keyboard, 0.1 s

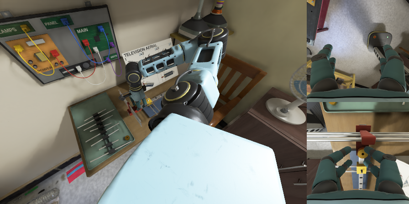R -84 496 368, -1 100 0, -58 0 81, 28, tips 19 -22 131, 19 22 131, -19 22 131, -19 -22 131. L -409 304 -374, 0 100 0, 41 0 91, 112, tips 19 66 131, 19 -66 131, -19 -66 131, -19 66 131. Base. Head -66 52. Camera 1416, 0 79 62, 100 0 0

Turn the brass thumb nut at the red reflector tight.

R> d8 r1 w6 x1 L> a1 s1
